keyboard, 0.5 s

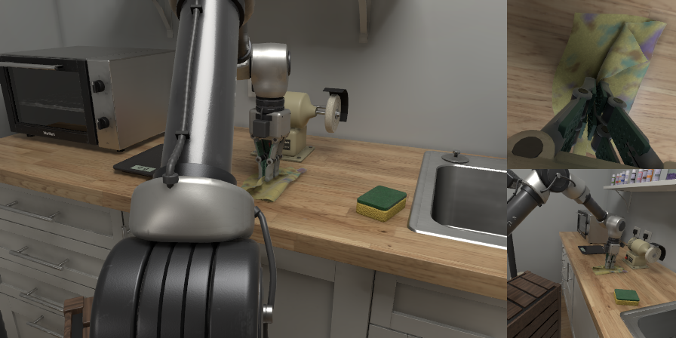R 35 352 911, -1 100 0, 86 0 -51, 3. Camera 1289, 0 36 93, 100 0 0

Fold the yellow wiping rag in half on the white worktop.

> s1 z17
